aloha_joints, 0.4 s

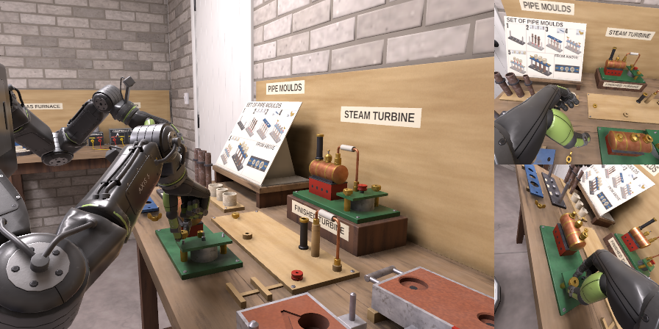R joints 34 43 -38 125 54 -78 10, 415 -122 928, 0 1 -100, 70 72 1, 7, tips 15 31 125, 15 61 125, 7 45 63, -10 42 56, -22 42 51. L joints 30 54 -17 134 49 -79 84, 458 189 1058, 23 -60 -77, -93 -36 0, 62, tips 15 -8 124, 21 -85 125, 4 -86 126, -13 -86 122, -28 -88 109. Torso joints 440. Camera 252 -819 1196, 40 90 -18, 91 -41 -1
[0.526, 0.934, -0.304, 2.338, 0.860, -1.372, 1.470, 0.65, 0.015, -0.008, 0.124, 0.021, -0.085, 0.125, 0.004, -0.086, 0.126, -0.013, -0.086, 0.122, -0.028, -0.088, 0.109, 0.597, 0.743, -0.666, 2.173, 0.938, -1.366, 0.178, 0.08, 0.015, 0.031, 0.125, 0.015, 0.061, 0.125, 0.007, 0.045, 0.063, -0.010, 0.042, 0.056, -0.022, 0.042, 0.051, 0.440]

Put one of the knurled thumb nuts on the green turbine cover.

[0.525, 0.935, -0.304, 2.339, 0.860, -1.372, 1.470, 0.65, 0.015, -0.008, 0.124, 0.021, -0.085, 0.125, 0.004, -0.086, 0.126, -0.013, -0.086, 0.122, -0.027, -0.087, 0.109, 0.596, 0.737, -0.672, 2.166, 0.931, -1.362, 0.177, 0.00, 0.016, 0.041, 0.122, 0.016, 0.052, 0.122, 0.007, 0.045, 0.063, -0.010, 0.042, 0.056, -0.021, 0.041, 0.051, 0.440]
